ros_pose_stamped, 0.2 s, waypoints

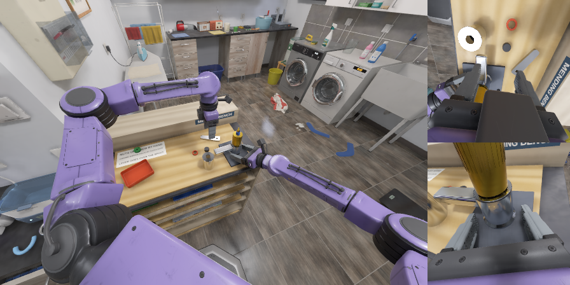R 581 117 41, 33 86 -39, 93 -36 0, 78. L 529 255 174, 0 0 -100, 72 69 0, 63. Base. Head 26 48. Camera 116 34 611, 60 29 -74, 44 -90 0
right_pose: {position: {x: 0.5807, y: 0.1169, z: 0.0411}, orientation: {x: -0.687, y: -0.474, z: -0.454, w: 0.313}}
right_gripper: {position: 0.0780}
left_pose: {position: {x: 0.5288, y: 0.2547, z: 0.1738}, orientation: {x: -0.391, y: -0.920, z: 0.000, w: 0.003}}
left_gripper: {position: 0.0632}
base: {forward: 0.0000, left: 0.0000, turn_left: 0.000}
head: {pan: 0.452, tilt: 0.838}

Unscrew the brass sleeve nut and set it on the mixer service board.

right_pose: {position: {x: 0.5810, y: 0.1163, z: 0.0244}, orientation: {x: -0.693, y: -0.481, z: -0.442, w: 0.305}}
left_pose: {position: {x: 0.5626, y: 0.1967, z: 0.2056}, orientation: {x: -0.438, y: -0.899, z: -0.001, w: 0.003}}
base: {forward: 0.0002, left: 0.0000, turn_left: 0.000}
